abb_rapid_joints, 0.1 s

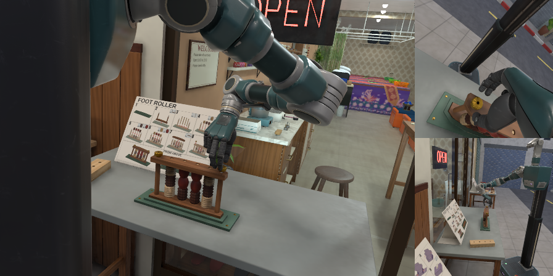R joints 33 56 -45 93 91 -105 -123, 385 -285 190, 3 -1 -100, -88 48 -3, 41, tips 15 19 124, 24 75 126, 6 75 125, -10 41 66, -21 39 60. Torso joints 885. Base. Camera -457 -191 504, 96 -5 -28, -3 -100 9
MoveAbsJ [33.3,56.2,-45.2,93.2,91.0,-105.1,-122.5], vmax, fine, tool0;
g_MoveTo 41.4;
Set_thumb [14.6,18.9,124.1];
Set_index [23.7,75.3,125.9];
Set_middle [6.2,75.3,125.2];
Set_ring [-10.2,40.5,65.9];
Set_little [-21.2,38.9,59.7];
Set_torso [884.7];
Set_base [0.0,0.0,0.0];

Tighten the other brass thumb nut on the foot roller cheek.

MoveAbsJ [32.9,55.7,-45.7,92.1,89.8,-104.4,-123.4], vmax, fine, tool0;
g_MoveTo 35.1;
Set_thumb [14.7,23.4,124.0];
Set_index [23.7,68.3,124.9];
Set_middle [6.2,70.3,125.2];
Set_ring [-10.3,40.5,65.4];
Set_little [-21.6,38.8,59.9];
Set_base [0.0,-0.1,0.0];
